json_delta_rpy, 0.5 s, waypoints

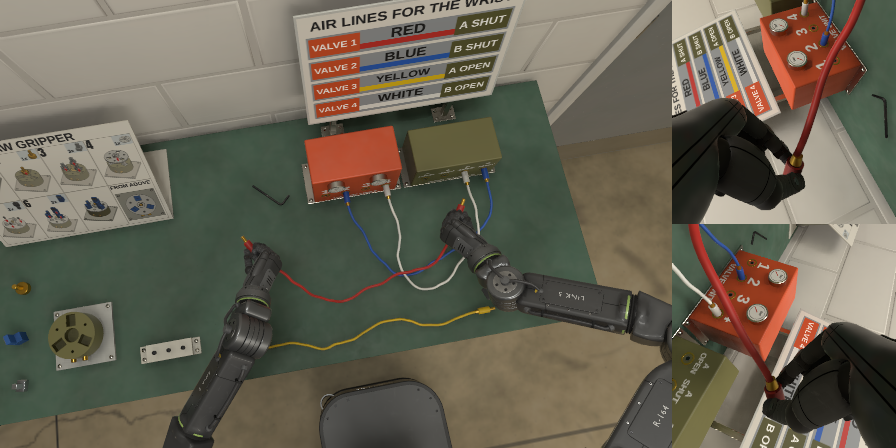R 600 -189 235, 78 -38 -50, 43 91 -2, 3, tips 13 28 104, 14 50 106, 6 38 52, -8 36 47, -18 35 42. L 604 242 239, 77 40 -50, -45 89 2, 2, tips 13 -29 104, 14 -50 105, 5 -38 53, -8 -36 47, -18 -35 43. Base. Camera 383 110 1263, 23 -4 -97, -18 -98 0

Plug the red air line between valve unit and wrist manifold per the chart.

{"right": {"position": {"x": -19.8, "y": -23.1, "z": -6.1}, "rotation": {"roll": -0.6, "pitch": -3.1, "yaw": 13.7}, "grip": 0.00, "thumb": {"thumb_x": 1.0, "thumb_y": 13.8, "thumb_z": -4.9}, "index": {"index_x": 1.4, "index_y": -14.1, "index_z": -5.1}, "ring": {"ring_x": -0.1, "ring_y": 0.1, "ring_z": -0.1}, "little": {"little_x": 0.6, "little_y": -0.8, "little_z": 0.6}}, "left": {"position": {"x": -21.2, "y": -93.1, "z": -9.2}, "rotation": {"roll": 0.8, "pitch": -2.9, "yaw": -14.9}, "grip": 0.00, "thumb": {"thumb_x": 2.0, "thumb_y": -13.4, "thumb_z": -5.0}, "index": {"index_x": 2.0, "index_y": 15.5, "index_z": -6.5}, "middle": {"middle_x": 0.0, "middle_y": 0.0, "middle_z": -1.0}, "ring": {"ring_x": 0.0, "ring_y": -0.1, "ring_z": -0.3}, "little": {"little_x": 0.3, "little_y": -0.1, "little_z": 0.1}}, "base": {"forward": 0.0, "left": -0.1, "turn_left": 0.0}}
